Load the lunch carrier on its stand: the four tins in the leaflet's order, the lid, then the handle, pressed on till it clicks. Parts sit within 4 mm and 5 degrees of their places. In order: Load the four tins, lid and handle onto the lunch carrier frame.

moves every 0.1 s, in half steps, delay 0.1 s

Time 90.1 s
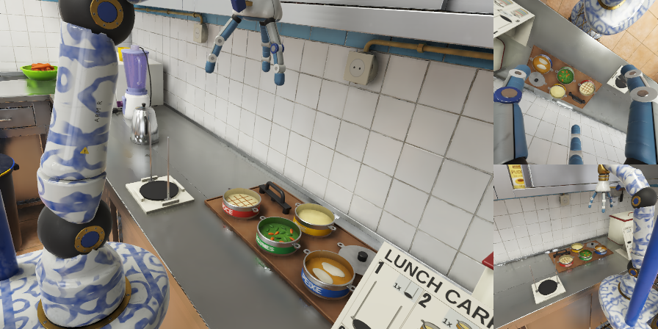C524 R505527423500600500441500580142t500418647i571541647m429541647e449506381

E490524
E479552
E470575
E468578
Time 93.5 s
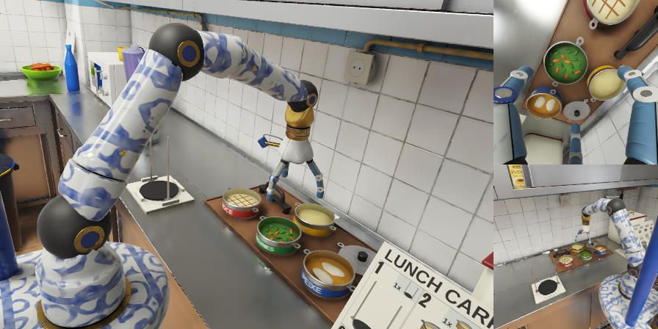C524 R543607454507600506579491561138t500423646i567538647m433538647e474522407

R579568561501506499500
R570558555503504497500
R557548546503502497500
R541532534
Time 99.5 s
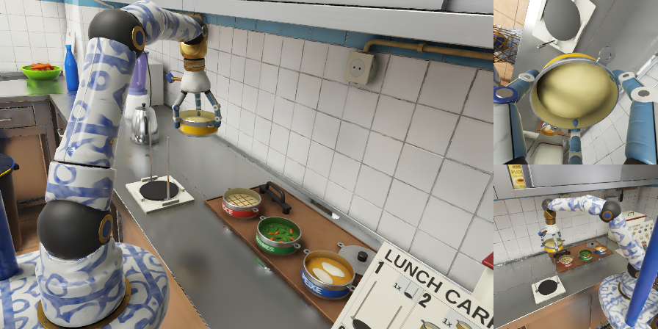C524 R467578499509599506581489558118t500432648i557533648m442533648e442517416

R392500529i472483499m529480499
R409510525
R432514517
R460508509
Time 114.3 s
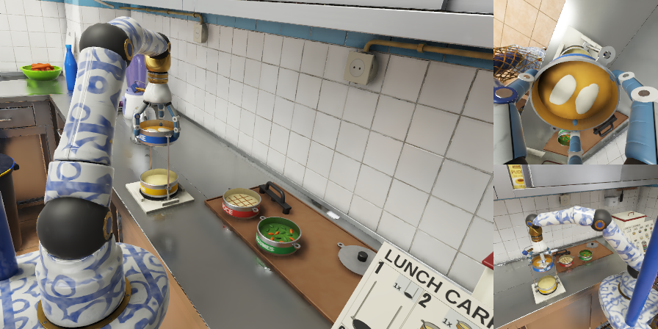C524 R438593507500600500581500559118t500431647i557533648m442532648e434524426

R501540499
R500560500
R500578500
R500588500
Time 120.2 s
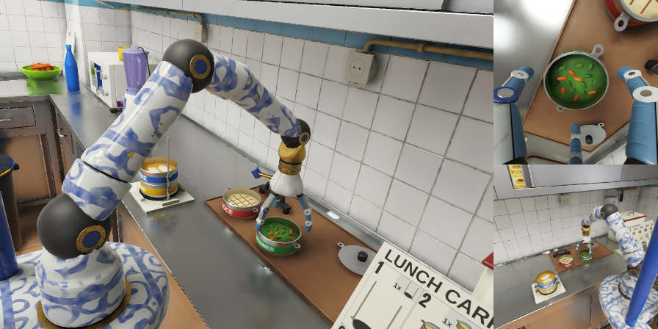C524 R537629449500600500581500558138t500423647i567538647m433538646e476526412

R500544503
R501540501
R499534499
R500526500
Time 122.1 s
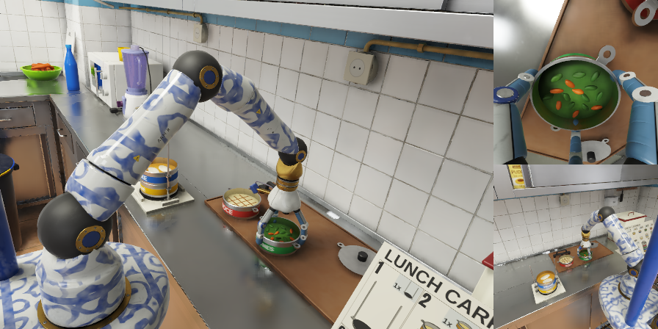C524 R537640449500600500582500558118t500431648i557533647m443533647e479531415

R474406513
R455400524
R439406533
R428414540
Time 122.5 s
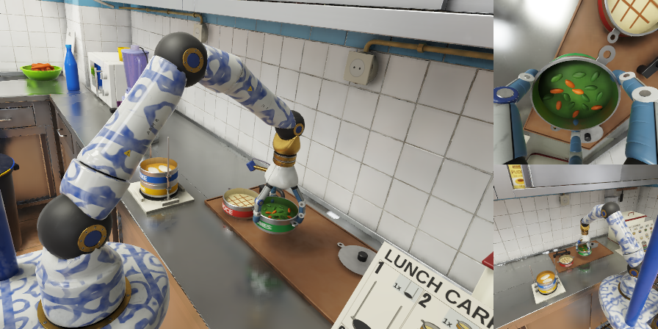C524 R531622452500600500581499558118t500431648i557533647m443533647e471523411

R421420544
R417424548m529481499
R414430547
R412434549
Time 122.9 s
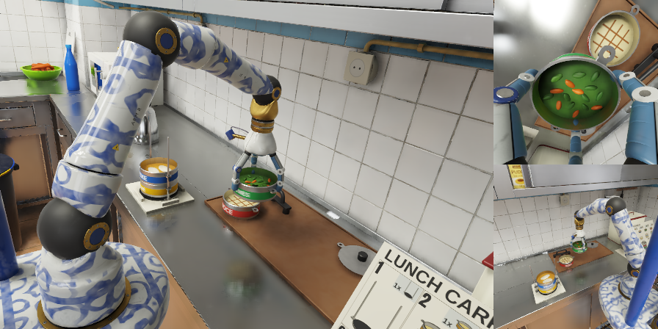C524 R515604462501600500582499558118t500431648i557533647m442533647e459516407

R412436552
R409440554i471482499
R410442556
R410444556
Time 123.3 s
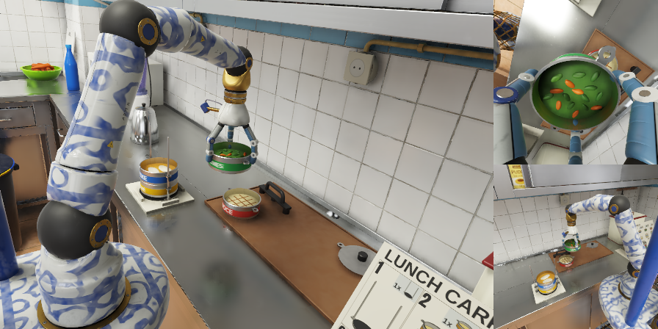C524 R495591473501600500582499558118t500431648i557533647m442533647e451513405

R409448557
R407454561500498503500e473510532
R407460564
R406470565
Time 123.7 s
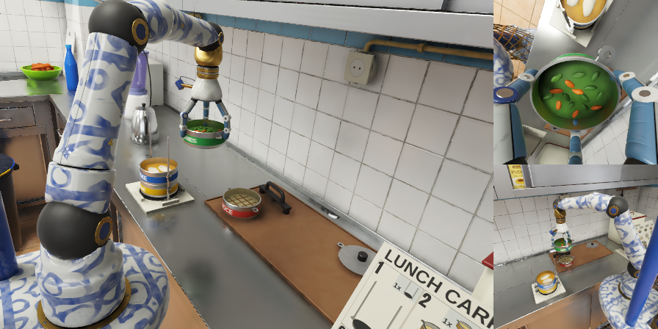C524 R475580485500600500581500558118t500431648i557533647m442533647e445514410

R406480565500500500500i472481499
R406492565
R410506564
R423514552
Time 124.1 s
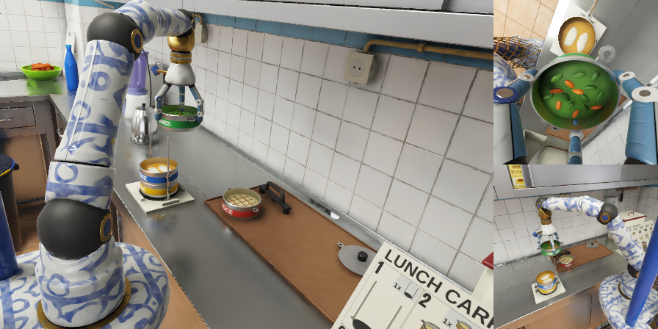C524 R454575500500600499581500558118t500431648i557533647m442533647e440520420

R443516538
R465510521
R485504508
hold
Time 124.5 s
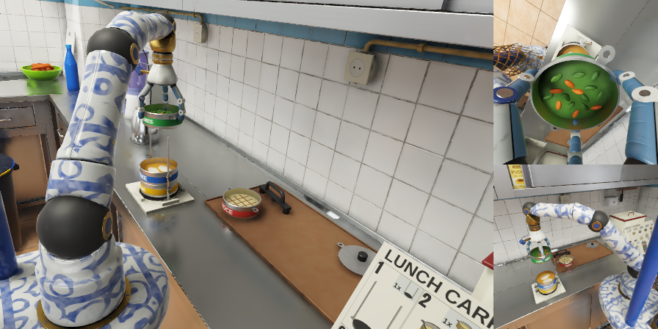C524 R441579509500600499581500558118t500431648i557532647m442533647e436526428

hold
hold
R493524493
R485550486
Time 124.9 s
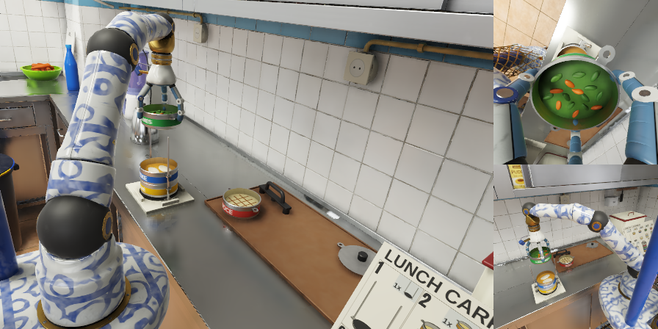C524 R441579509500600500581500558118t500431648i557532647m442533647e436526428

R488556489m529480499
R496550496
R500540497
R499530499
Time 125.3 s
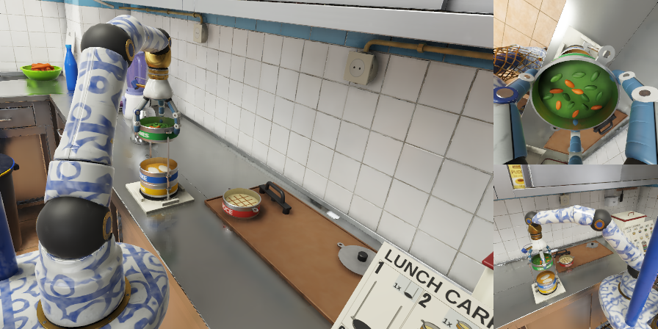C524 R439591507500600499581500558118t500431648i557532647m442533647e434524426

R500528500
R500538500
R501556499
R501570499
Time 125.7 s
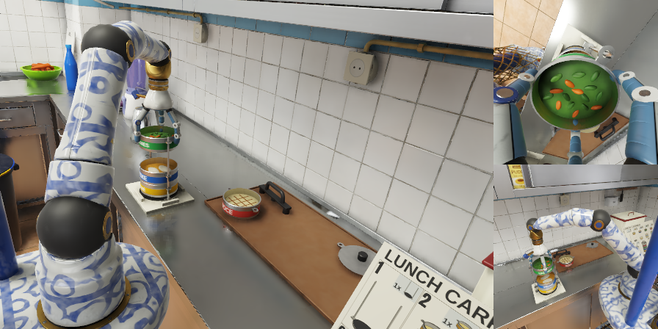C524 R438599507500600499581500558118t500431648i557532647m442533647e434525427

R500562500
R500546500
R500532497
R500522497
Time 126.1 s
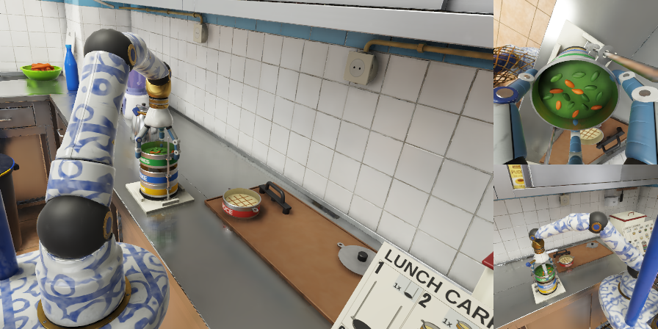C524 R438612507500600499581500558118t500431648i557532647m442533647e434527429

R500510500
R500500500
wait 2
R500502500t500511501i486490501m514489501
Rt500499500i500500501m500500501
Ri501501500m499501500
Rt500499500i501501500m499501500
Rt500499500i501501500m499501500
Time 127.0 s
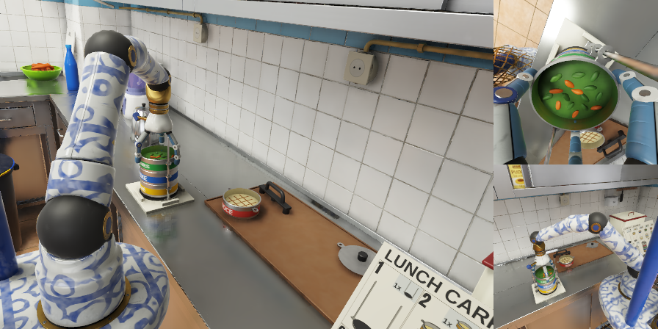C524 R438615507500600500581500558122t500429647i559533647m440534647e434527429

Rt500498500i502501500m498501500
Rt500494500i506504500m494504500
Ri506504500
hold
Rt500500499i502501499
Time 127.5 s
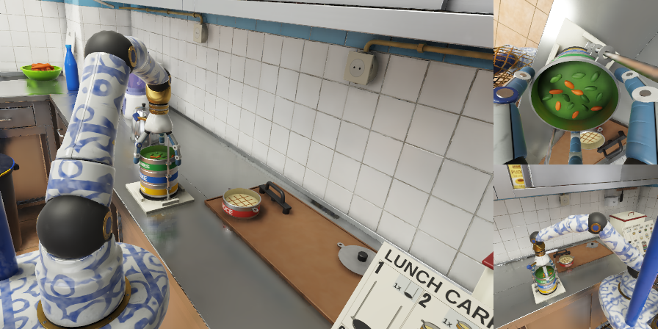C524 R438616507500600500581500558135t500423647i564537647m435537647e434528430

hold
hold
R500468500
R500436500
R500414497
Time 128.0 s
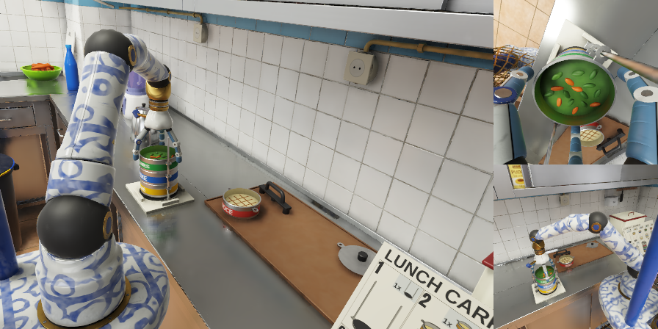C524 R438611507500600500581500558137t500423646i566538646m434538647e434527429

R504404496
R522412489
R542430476
R573454462
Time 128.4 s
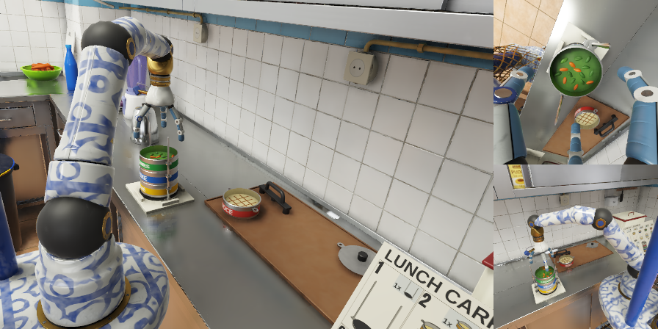C524 R441592505500600500581500558137t500423646i566538646m434538647e435523425

R596476452
R608502452
R609526457500498500500
R605548468
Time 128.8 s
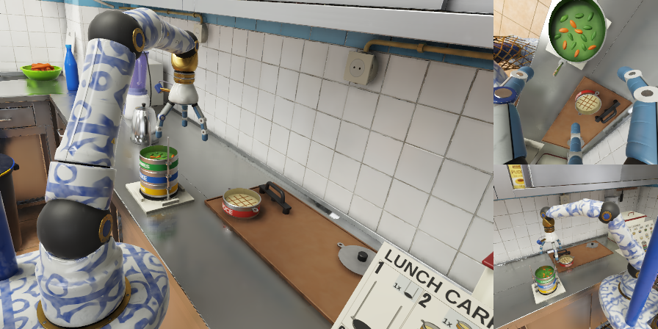C524 R462589495499600500581500559137t500423646i566538646m434538647e442518417

R602564476
R597576486e530522524
R593582493e534530532
R588584497
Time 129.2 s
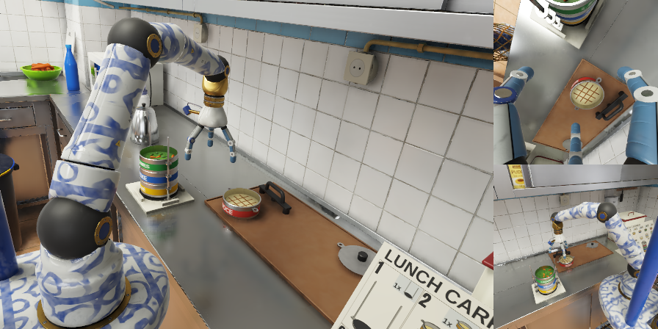C524 R484604491499600500581501559137t500423646i566538646m434538647e450520419

R587586498
R584582498501498499500
R577572499
R560556498
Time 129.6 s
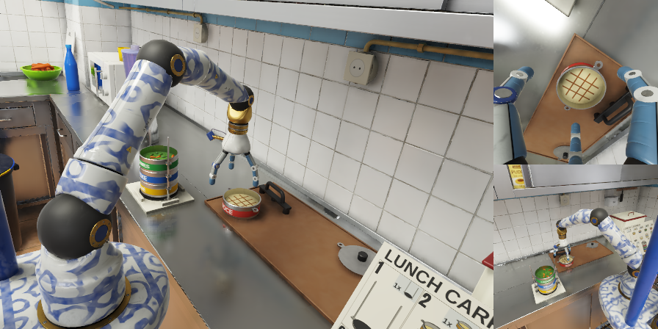C524 R503622490499600499580501560137t500423646i566538646m434538647e460529426

R540538499
R518518500
R506504500
R500500500
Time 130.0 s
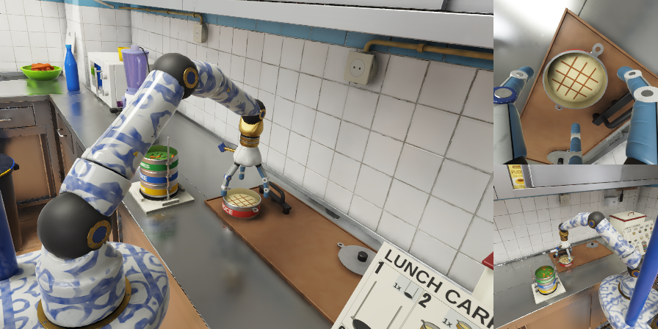C524 R510629490499600500580501560137t500423646i566538646m434538647e466535429

hold
R500502500
R497518500499502499500
R494536500499504499500
R496544501500504500500
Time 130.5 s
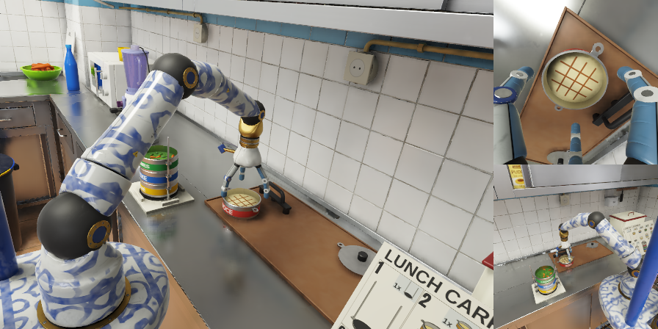C524 R510631490500600500580500559137t500423646i566538646m434538647e466535430

R499542501
R500534500
R499526499
R499514499
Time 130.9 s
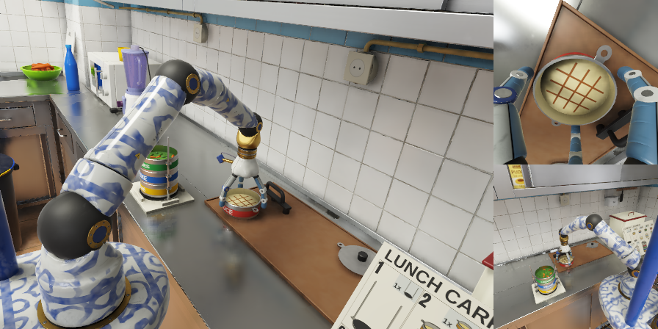C524 R510639490500600500582500558137t500423646i566538646m434538647e467539432

R500504500
hold
hold
Rt500507500i494497500m504498499
Rt500512500i490494500m509495499
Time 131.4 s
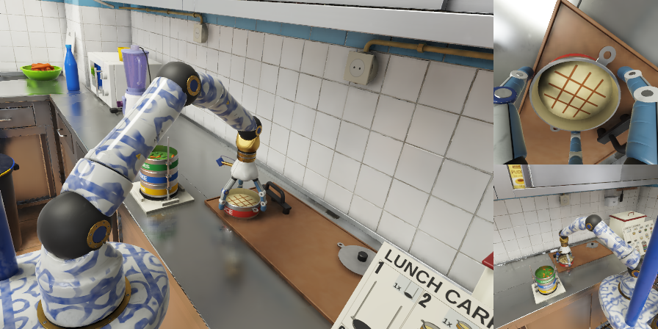C524 R510641490500600500581500558137t500423646i566538646m434538647e467539433

Rt500512500i489494500m509495499
Rt500506500i496498500m509495500
Rt500499501i495497501m505497501
Rt500509503i482489502m517489503
Rt500519503i470483500m529483501
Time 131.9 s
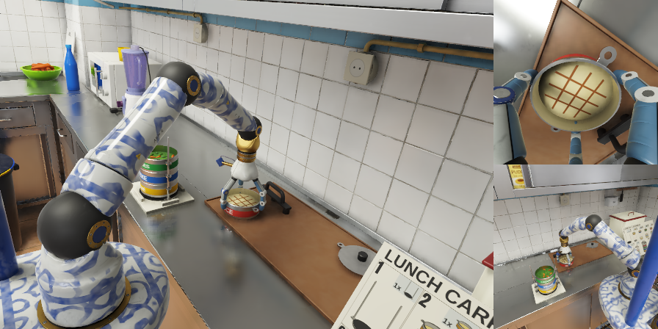C524 R510641490500600500581500558121t500431646i559534646m441534646e467539433

Rt500524502i467482499m532481500
R499484499m532482499
R499456499
R490426506i469482498
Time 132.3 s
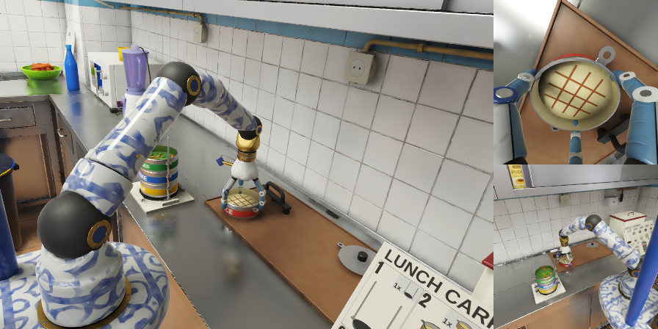C524 R510640490500600500581500558118t500431648i557532647m442533647e467539432

R472404517
R455398527
R438402536
R428410543
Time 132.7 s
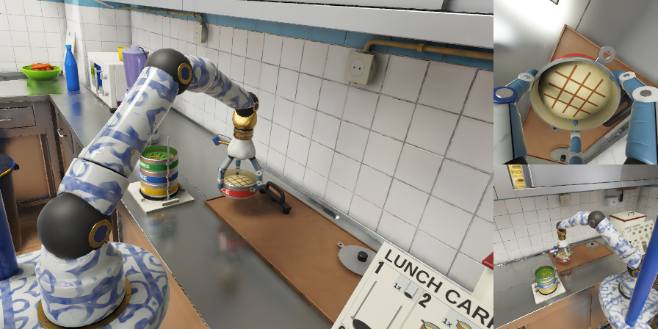C524 R504622494500600500581500558118t500431648i557532647m442533647e462532429

R422414545
R419420545
R417422545
R413426543m531481499
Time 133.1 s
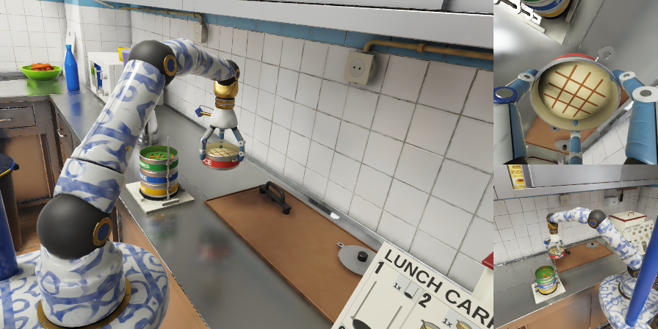C524 R488603503500600500582500558118t500431648i557532647m442533647e454530429

R410428540
R406432536
R403436530
R399446515
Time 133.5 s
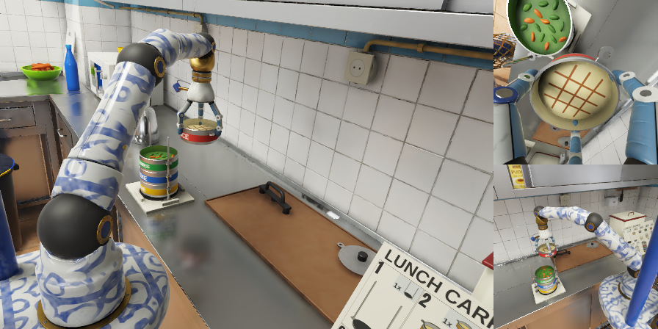C524 R468587512500600500582500558118t500431648i557532647m442533647e447532433

R395458497
R408474480
R431492471499498501500t500522501i469481498m531480499
R459500475
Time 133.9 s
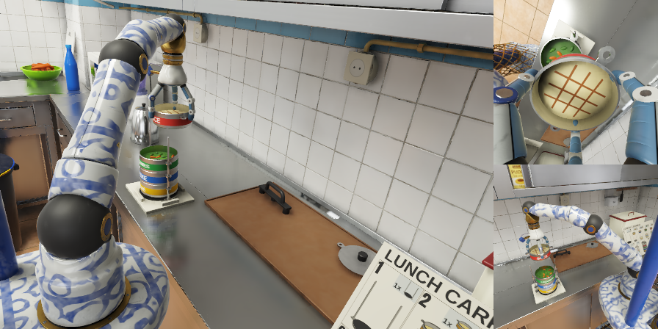C524 R446579512500600500582500558118t500431648i557532647m442533647e438530432

R484500488
hold
R501498499
hold
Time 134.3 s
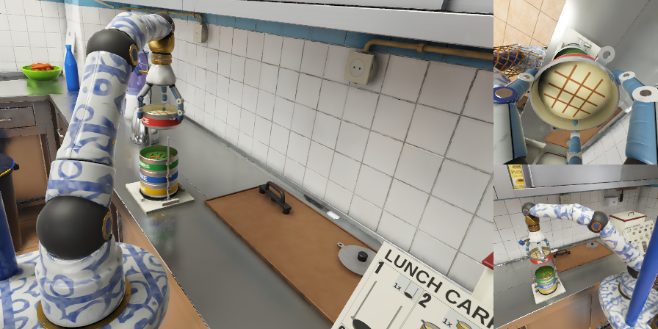C524 R441579509500600499581500559118t500431647i557532647m442533647e435527429

R495512494
R488536489
R485550489
R492552494
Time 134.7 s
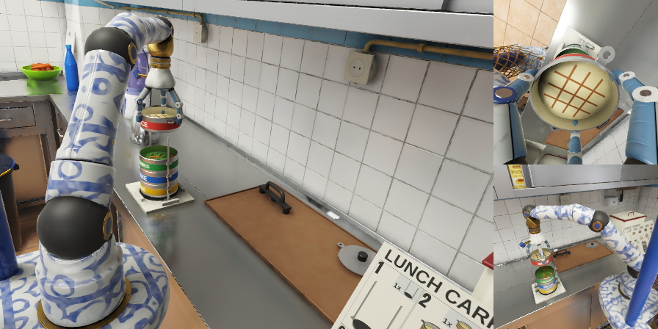C524 R439583508500600499581501559118t500431647i557532647m442533647e435525427

R499546499
R501534499i470481498
R500526497e492500500
R499526499
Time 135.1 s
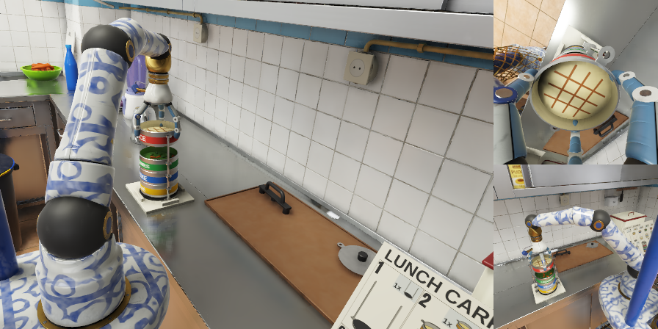C524 R439593507500600499581501559118t500431647i557532647m442533647e434525426

R500530500
R501532501
R501530499
R500524500
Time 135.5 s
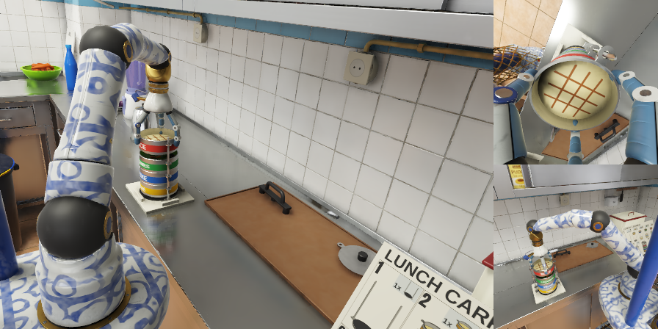C524 R438600507500600499581501559118t500431647i557532647m442532647e433525427

R500514497
hold
hold
R500500500500502500500
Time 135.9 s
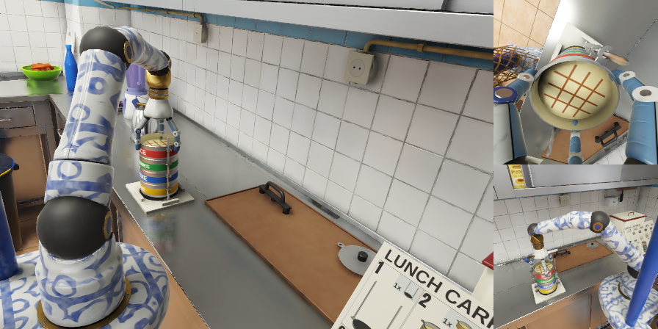C524 R438604507500600499581500559118t500431647i557532647m442533647e433526427

hold
R500500500500500500500
R500502500t500511501i485490501m515490501
Rt500501500i500500501m500500501
Rt500499500i501500500m499501500
Rt500499500i501501500m499501500
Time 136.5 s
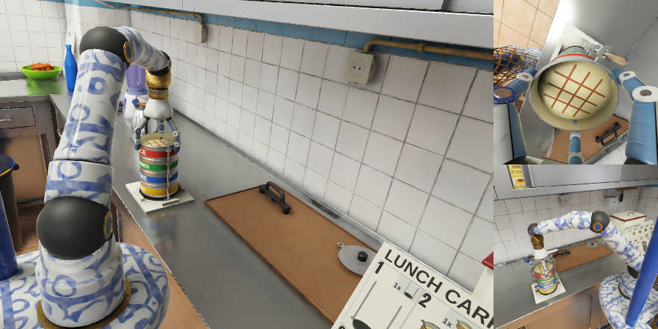C524 R438604507500600500581500558122t500429647i559532647m440534647e433526427

Rt500498500i501501500m499501500
Rt500498500i502501500m498501500
Rt500493500i508505500m493504500
Rt500495500i507505500m495504500
Rt500497500
hold
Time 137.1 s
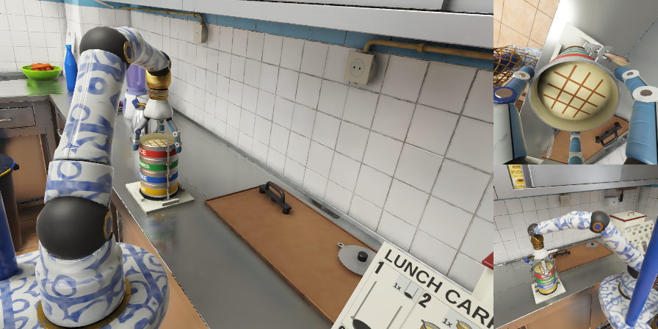C524 R438604507500600500581500558136t500423647i566537647m434537647e433526428

R500488500t500501500
R500470500
R500460500
R500462500
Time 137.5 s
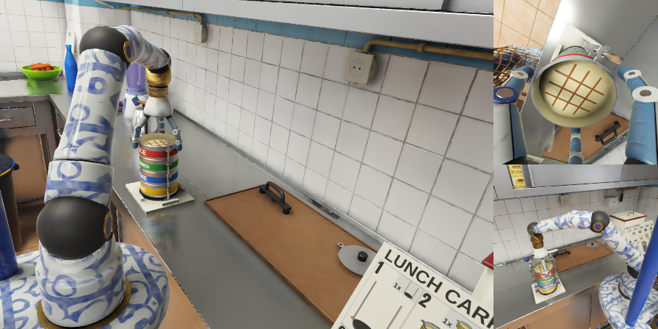C524 R438601507500600500581500558138t500423647i567538647m434538647e433525427

R500472500
hold
hold
hold
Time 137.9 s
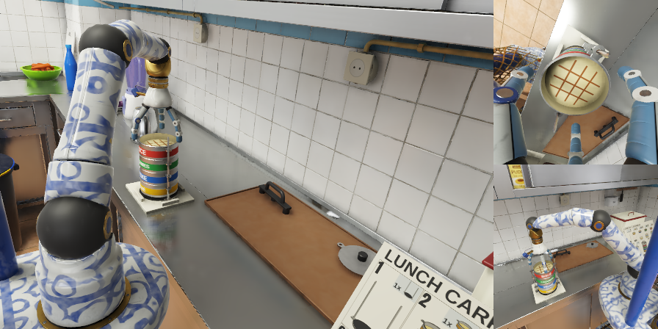C524 R438596507500600500581500558138t500423647i567538647m434538647e433525426

hold
R504470496t500503500i498499500m502499500
R515440492t500508500i493497500m507496500
R541432480t500511500i490495500m510494500
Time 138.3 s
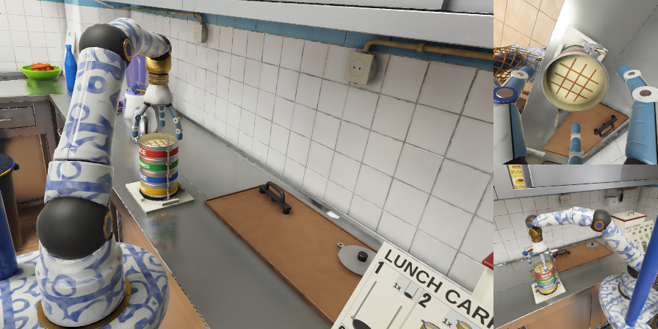C524 R439591507500600500581500558135t500425647i566538647m435538647e433524426

R571440466500500497500t500510500i490495500m509494500
R593456454502500496500t500507500i491495500m509495500
R606474448502500496500t500505500i491494500m509494500
R614492444500500494500t500504500i491494500m509495500
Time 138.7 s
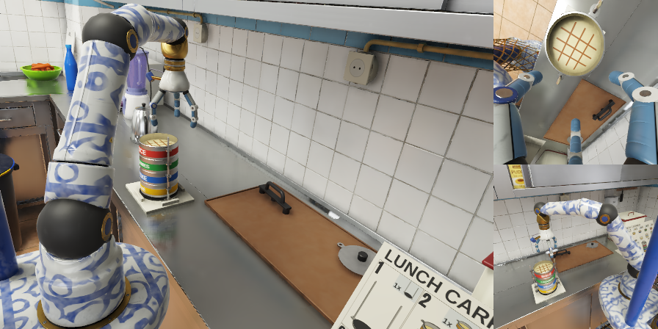C524 R456580499502600501581498558109t500437647i554531647m446531647e438519419

R614504444502500493500t500506500i491494500m510495500
R611516444502500493500t500507500i490495500m510495500
R609524445502500493500t500508500i490495500m510494500
R609534448502500493500t500508500i490494500m510494500
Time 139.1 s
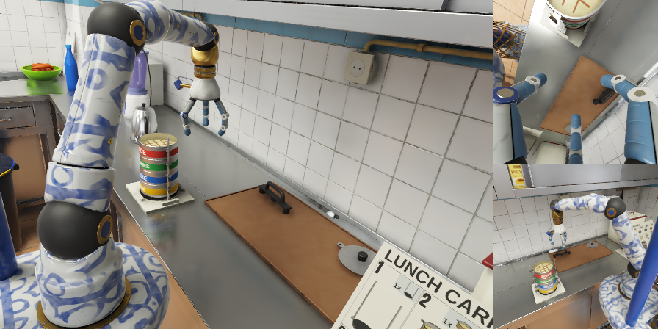C524 R480582487506600503581494558087t500444647i543525647m458525647e444515411

R608540447502502493500t500508500i490494500m510494500
R605546447502502493500t500508500i489494500m511494500
R604548448502500493500t500511500i489494500m510494500
R604550448502500493500t500512500i495497500m505497500
